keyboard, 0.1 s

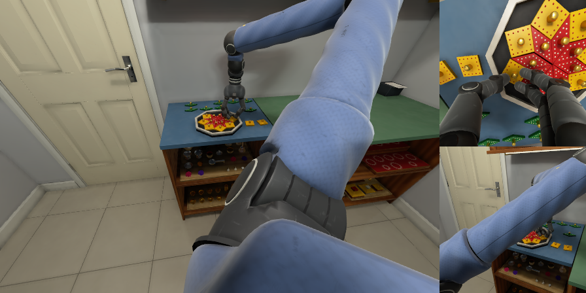R 74 446 827, 0 100 0, -99 0 15, 13, tips 0 -17 177, 15 23 179, -15 15 177. Base. Head -64 39. Camera 1271, 0 63 77, 100 0 0

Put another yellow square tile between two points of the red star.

> r4 z6 thumb 0 -2 0 index 0 -1 0 middle 0 2 1
